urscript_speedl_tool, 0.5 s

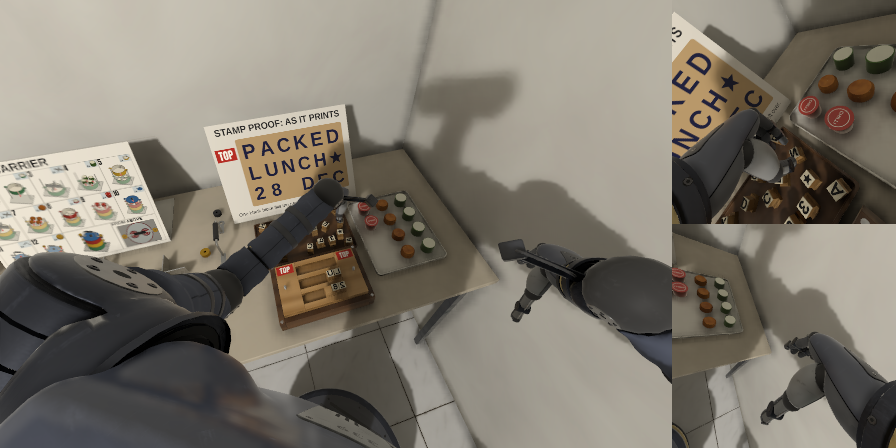R 328 448 208, 0 100 0, 49 0 87, 96, tips 15 -12 123, 21 106 124, 4 106 125, -13 107 122, -28 104 102. L 14 651 541, 0 100 0, -16 0 -99, 12, tips 15 -28 124, 15 -67 126, 6 -43 74, -10 -40 66, -22 -39 60. Base. Head 29 52. Camera 709, 0 79 61, 100 0 0

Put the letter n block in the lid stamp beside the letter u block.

speedl(in_tool([0.000, 0.000, 0.000, 0.00, 0.00, 0.00]), a=5) # right
rq_move(0) # right
set_thumb([0.000, 0.000, 0.000]) # right
set_index([0.000, 0.000, 0.000]) # right
set_middle([0.000, 0.000, 0.000]) # right
set_ring([0.000, 0.000, 0.000]) # right
set_little([0.000, 0.000, 0.000]) # right
speedl(in_tool([0.000, -0.001, 0.045, 0.00, 0.00, 0.00]), a=5) # left
rq_move(224) # left
set_thumb([0.000, 0.000, 0.000]) # left
set_index([0.000, 0.000, 0.000]) # left
set_middle([0.000, 0.000, 0.000]) # left
set_ring([0.000, 0.000, 0.000]) # left
set_little([0.000, 0.000, 0.000]) # left
set_base([0.000, 0.000, 0.000])
set_head([0.00, 0.00])
